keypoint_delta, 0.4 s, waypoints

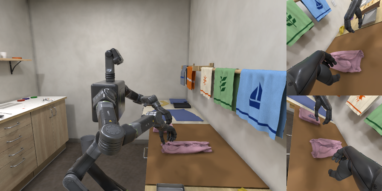R 135 456 984, 10 99 10, 70 -14 70, 33, tips 15 23 124, 21 71 125, 4 70 125, -13 71 121, -28 73 110. L 159 446 1250, 16 97 -18, -66 24 71, 33, tips 15 -23 124, 21 -70 125, 4 -71 126, -13 -71 122, -27 -73 109. Base. Camera 1390, 0 18 98, 100 1 0

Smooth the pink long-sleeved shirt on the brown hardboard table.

R500500500503499503497501497t500500500i500500500m500499500r500500500l500500500 L494505502493500511487508515t500499500l500500500 B500500500
